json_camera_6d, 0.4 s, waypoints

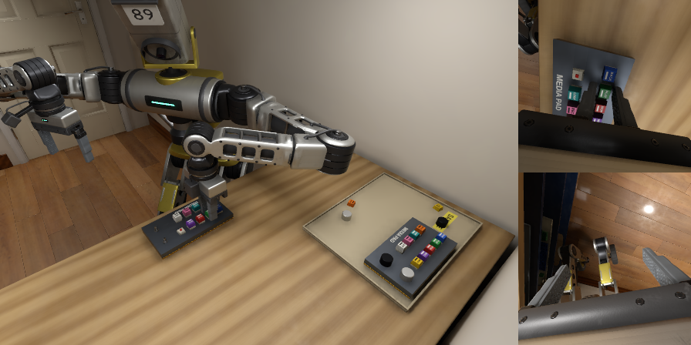R -496 -52 787, 0 80 60, -95 -19 26, 110. L -126 98 751, 0 80 60, 66 45 -60, 24. Base. Camera 563, 0 -80 -59
{"right": {"position": [-0.496, -0.052, 0.787], "rotation": [-0.321, 0.566, -0.759, -0.947, -0.188, 0.260], "gripper": 0.110}, "left": {"position": [-0.126, 0.098, 0.751], "rotation": [0.752, -0.392, 0.529, 0.659, 0.450, -0.603], "gripper": 0.024}, "base": [0.000, 0.000, 0.000]}

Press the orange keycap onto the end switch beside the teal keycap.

{"right": {"position": [-0.496, -0.052, 0.786], "rotation": [-0.321, 0.565, -0.760, -0.947, -0.188, 0.260], "gripper": 0.110}, "left": {"position": [-0.126, 0.091, 0.745], "rotation": [0.753, -0.393, 0.528, 0.658, 0.447, -0.606], "gripper": 0.024}, "base": [0.000, 0.000, 0.000]}
